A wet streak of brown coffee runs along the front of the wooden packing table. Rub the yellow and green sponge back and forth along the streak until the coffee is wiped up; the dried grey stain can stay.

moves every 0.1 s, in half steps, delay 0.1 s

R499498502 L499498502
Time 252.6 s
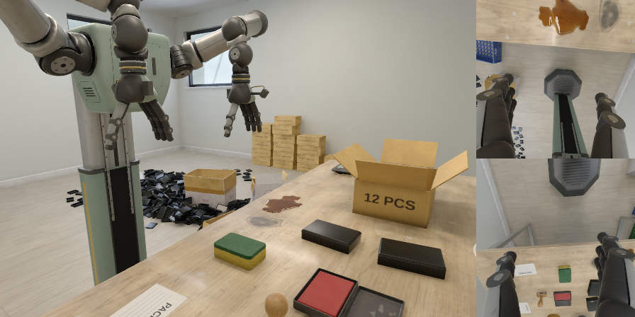C513 R437527423499600500559500581126t500425645i523574647m500574647r477574647e373429397 L499531490500600500441500419126t500576645i523426647m500426647r477426647e513435560

hold
R497498497
R497496492498504499500
R493494486498506499500
R490492478497508497500e483496501
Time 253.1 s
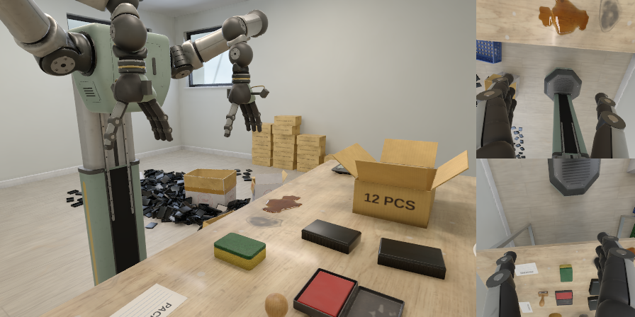C513 R437527421499600500560500580126t500425645i523574647m500574647r477574647e372429397 L499531490500600500441500419126t500576645i523426647m500426647r477426647e513435560

R488490471498510496500e476492503
R486488467498512496500e472494502
R483488462497514495500e467498501
R481486457497514495500e465498501
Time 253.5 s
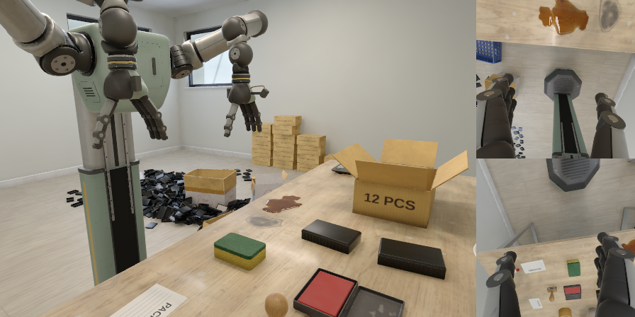C513 R434525414502600498566500575126t500425645i523574647m500574647r477574647e366428397 L499531490500600500441500419126t500576645i523426647m500426647r477426647e513435560

R478486452497516495500e459498502
R474486448498518493500e455502503
R469488450498520493500e449506504
R467488450499522492500e448508505
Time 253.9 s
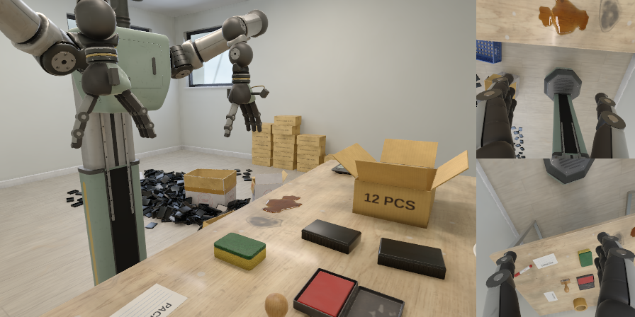C513 R429522403507600497575497566126t500425645i523574647m500574647r477574647e355428397 L499531490500600500441500419126t500576645i523426647m500426647r477426647e513435560

R465490449501522490500e445512505
R464492450501522490500e445516505
R463498454504522490500e445522505
R463502457505522488500e445530505
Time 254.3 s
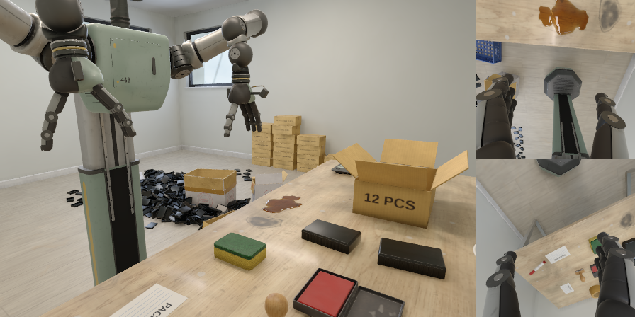C513 R422521392513599496585491552126t500425645i523574647m500574647r477574647e342431398 L499531490500600500441500419126t500576645i523426647m500426647r477426647e513435560

R465508461505522488500e446536504
R465514467508520488500e451540505
R470520471509520487500e455542506
R477524478509518487500e461550503
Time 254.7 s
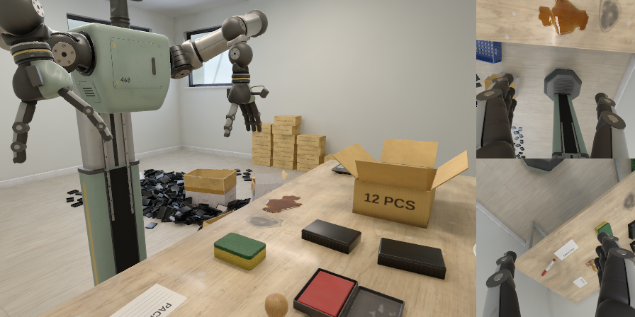C513 R415524383523597499591479537126t500425645i523574647m500574647r477574647e328440399 L499531490500600500441500419126t500576645i523426647m500426647r477426647e513435560

R483530486510516488500e469558499
R489538491512514486500e473560501
R498542496512512486500e479560500
R509542502513510488500e488564495
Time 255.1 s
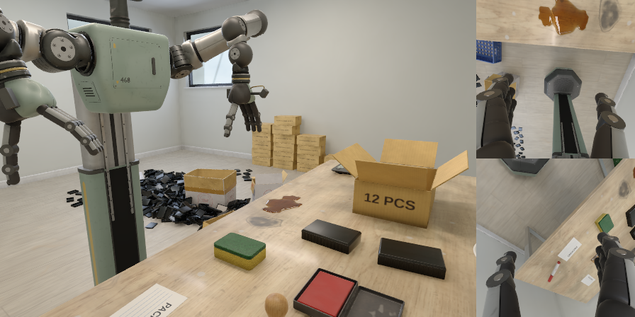C513 R413531379533594505591467524126t500425645i523574647m500574647r477574647e320453400 L499531490500600500441500419126t500576645i523426647m500426647r477426647e513435560

R516546512513506491500e498566490
R527550518512502489500e509574489
R536548526512500489500e513576491
R548546533512498489500e525572487
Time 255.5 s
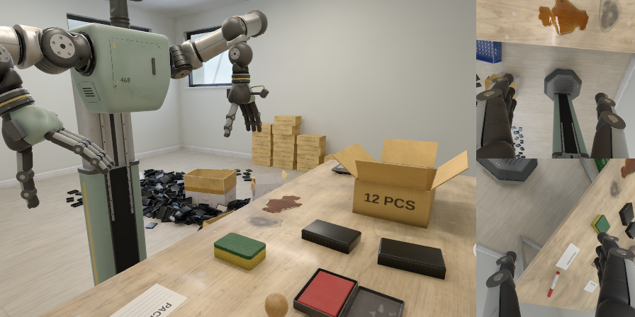C513 R418542381541590513589458516126t500425645i523574647m500574647r477574647e319467399 L499531490500600500441500419126t500576645i523426647m500426647r477426647e513435560

R558542537511494491500e537566485
R565538541509490492500e551564481 L499500504
R569534546508488494500e557550480
R573530550504486495500e565542480
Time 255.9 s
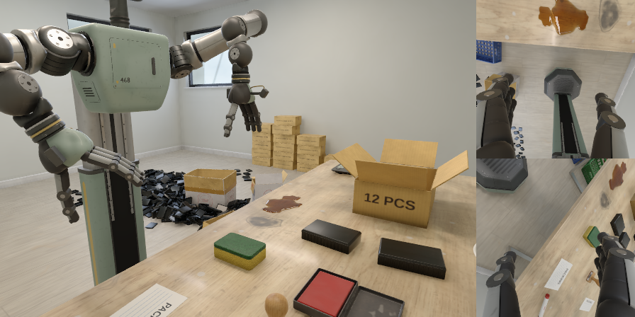C513 R431551390546586523585450517126t500425645i523574647m500574647r477574647e326481396 L499531490500600500441500419126t500576645i523426647m500426647r477426647e513435560

R573522550501484496500e570534481
R572520552500482497500e574526482
R569516549497482497500e575516483
R569510549496480499500e577508485
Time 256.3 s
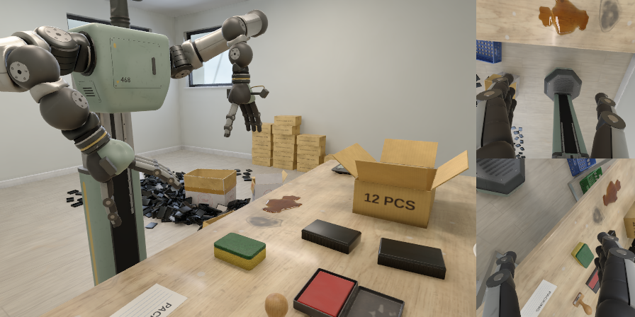C513 R447557400544585530581448527126t500425645i523574647m500574647r477574647e341488392 L499531490500600500441500419126t500576645i523426647m500426647r477426647e513435560

R561506545492480501500e580494484
R558504540487480502500e580486487
R554502536487480502500e580480490
R549500529485480503500e576478495
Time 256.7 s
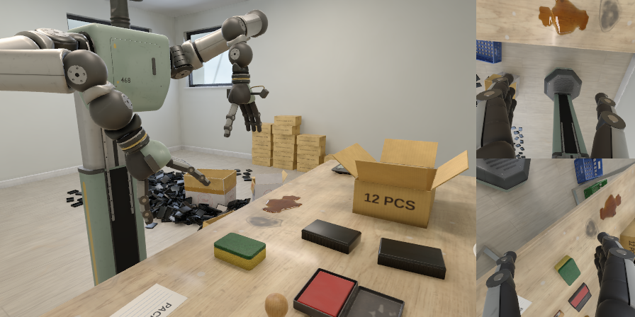C513 R461559409539587530576451543126t500425645i523574647m500574647r477574647e358488388 L499531490500600500441500419126t500576645i523426647m500426647r477426647e513435560

R543498521482482503500e572468496
R538496514480484504500e572464499
R532492506480484504500e565460501
R528490501480484504500e560458504
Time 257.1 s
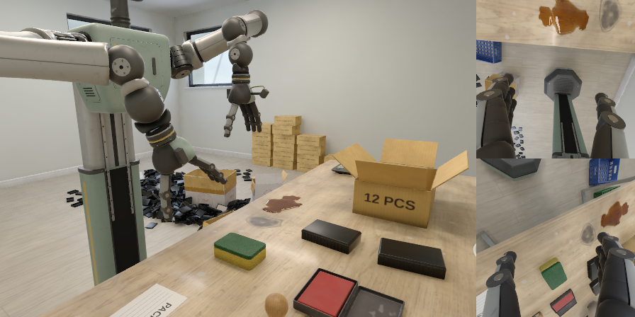C513 R470559413532592523570460559126t500425645i523574647m500574647r477574647e373481387 L499531490500600500441500419126t500576645i523426647m500426647r477426647e513435560

R525490495478486504500e554458507
R522488490478488504500e554454507
R519486484478490504500e546458508
R517482480479492503500e539458510
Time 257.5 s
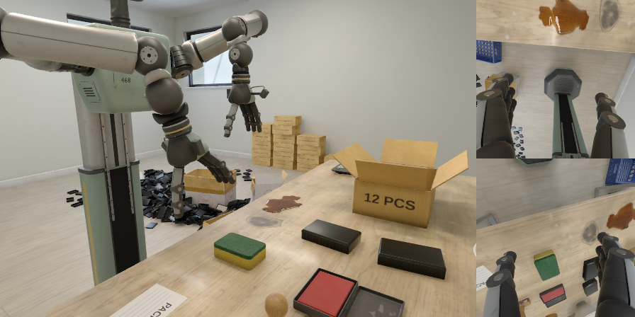C513 R476557410527595511564473572126t500425645i523574647m500574647r477574647e384471389 L499531490500600500441500419126t500576645i523426647m500426647r477426647e513435560

R513484479480492504500e535458512
R511484478482494503500e534464513
R508482478483494504500e531470513
R510478479485496503500e526468512
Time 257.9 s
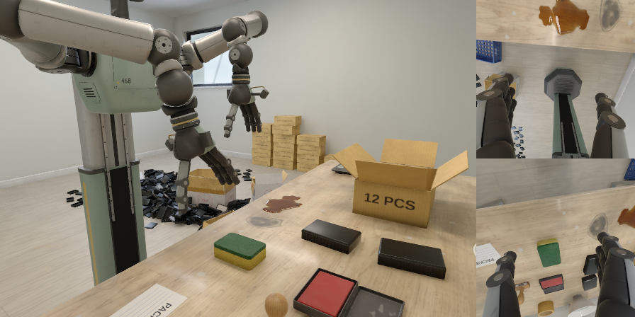C513 R479554405525597499561485578126t500425645i523574647m500574647r477574647e391463391 L499531490500600500441500419126t500576645i523426647m500426647r477426647e513436560

R506486481486496501500e522476511
R504486483489496501500e518478510
R502486486490498502500e518482510
R501490490493500502500e515490507
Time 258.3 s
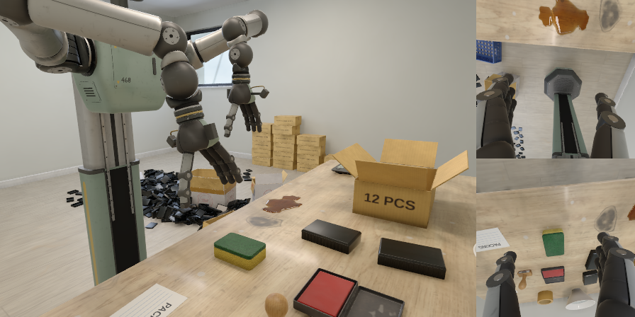C513 R480551400523597491558494581126t500425645i523574647m500574647r477574647e395456393 L499531490500600500441500419126t500576645i523426647m500426647r477426647e513435560

R500494494494500500500e509492505
Re506498502
R499496502
hold
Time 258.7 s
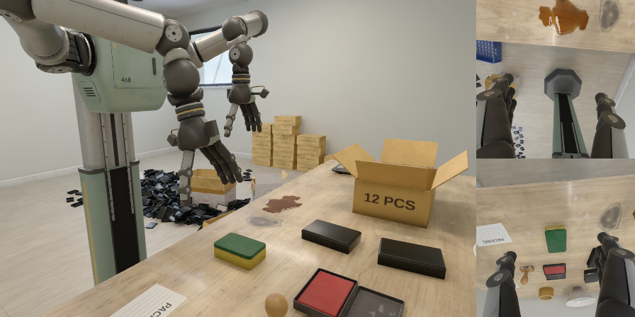C513 R481550399523597487558497581126t500425645i523574647m500574647r477574647e396454394 L499531490500600500441500419126t500576645i523426647m500426647r477426647e513435560

hold
hold
hold
R497498503
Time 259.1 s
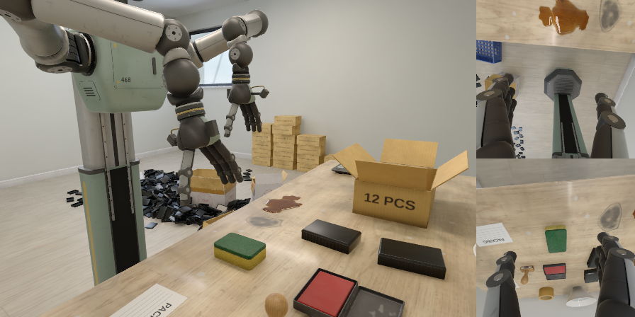C513 R481550398523597487558497581126t500425645i523574647m500574647r477574647e396454394 L499531490500600500441500419126t500576645i523426647m500426647r477426647e513435560

R496498505
hold
hold
hold
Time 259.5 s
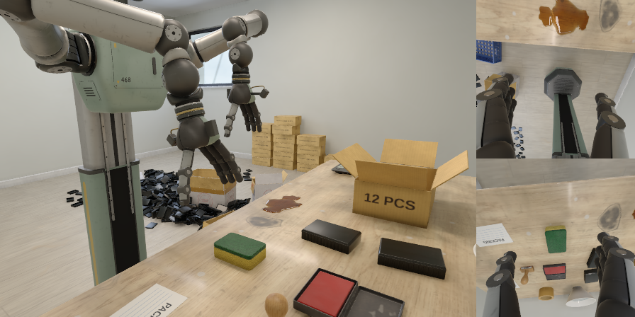C513 R480550399523597487558497581126t500425645i523574647m500574647r477574647e396454394 L499531490500600500441500419126t500576645i523426647m500426647r477426647e513435560

R504510498t500503500i500497500m500497500r500497500 L504498520e497492513
R512526495t500507500i500493500m500493500r500493500 L513498540e494482534
R518538492t500510500i500490500m500490500r500490500 L521498561e498490557
R519542493t500503501i500499500m500499500r500499500 L530500576e502502574
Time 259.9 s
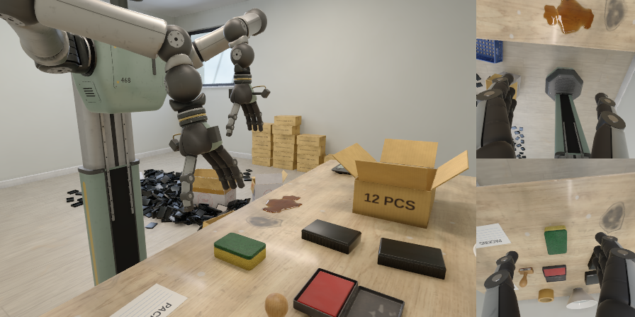C513 R482554398523597488558497581121t500429645i523569647m500569647r477569647e398456394 L501531496500600500441500419126t500576645i523426647m500426647r477426647e512433564

R515538495t500513503i500495502m500495502r500495502 L531500583
R508524497t500499499i500499499m500499499r500499499 L530500584
R501512498t500501498i500497499m500497499r500497499 L530498584
Rt500499498i500499499m500499499r500499499 L528498577
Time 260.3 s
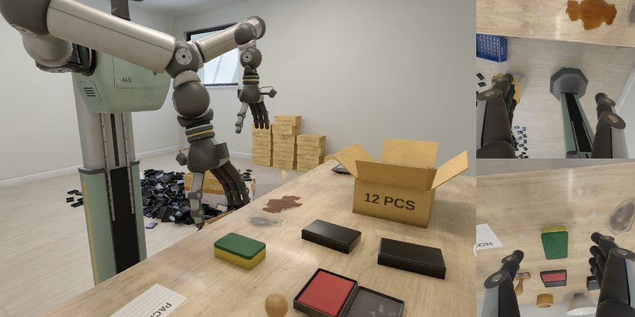C513 R486561396523597488558497581110t500436647i523564648m500564648r477564648e402460395 L509531514500600500441500419126t500576645i523426647m500426647r477426647e512435582

R497498500t500508501i500497501m500497501r500497501 L522498564
Rt500499500i500499500m500499500r500499500 L515500544
Rt500502500i500498500m500498500r500498500 L507500522e494500516
Rt500508501i500495500m500495500r500495500
